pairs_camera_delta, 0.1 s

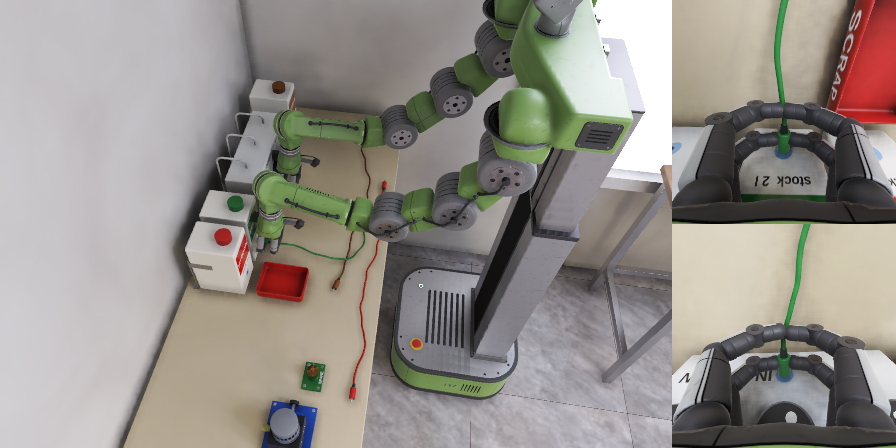R -147 -125 1625, -8 60 80, -17 78 -60, 0, tips 21 -5 131, 18 8 132, -18 11 131, -18 -12 131. L -187 59 1485, -9 59 80, -17 78 -60, 0, tips 18 4 129, 18 -5 130, -18 -11 130, -18 12 130. Base. Camera 1242, -1 -61 -79

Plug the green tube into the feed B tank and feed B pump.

R: position x=-13 y=-5 z=-4 rotation rx=-0.1 ry=-0.5 rz=+0.7 thumb thumb_x=-3 thumb_y=+27 thumb_z=-28 index index_x=+0 index_y=-41 index_z=-47 middle middle_x=+0 middle_y=-39 middle_z=-40 ring ring_x=+0 ring_y=+39 ring_z=-40 | L: position x=-14 y=-5 z=-4 rotation rx=+0.0 ry=-0.7 rz=+0.6 thumb thumb_x=+0 thumb_y=-23 thumb_z=-23 index index_x=+0 index_y=+36 index_z=-39 middle middle_x=+0 middle_y=+38 middle_z=-36 ring ring_x=+0 ring_y=-38 ring_z=-37
